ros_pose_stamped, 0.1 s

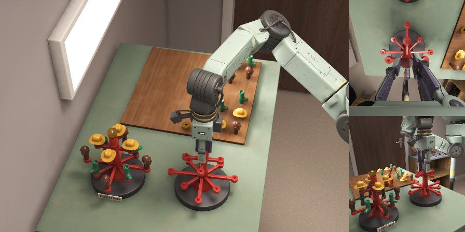R 609 248 161, 0 0 -100, 21 -98 0, 28. Base. Camera 300 1208 1320, 26 -65 -71, -93 -36 -2
pose: {position: {x: 0.6094, y: 0.2483, z: 0.1611}, orientation: {x: 0.994, y: 0.106, z: 0.001, w: 0.001}}
gripper: {position: 0.0278}
base: {forward: 0.0000, left: 0.0000, turn_left: 0.000}

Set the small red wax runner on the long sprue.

pose: {position: {x: 0.6094, y: 0.2482, z: 0.1602}, orientation: {x: 0.994, y: 0.106, z: 0.001, w: 0.001}}
gripper: {position: 0.0390}
base: {forward: -0.0001, left: -0.0001, turn_left: 0.000}
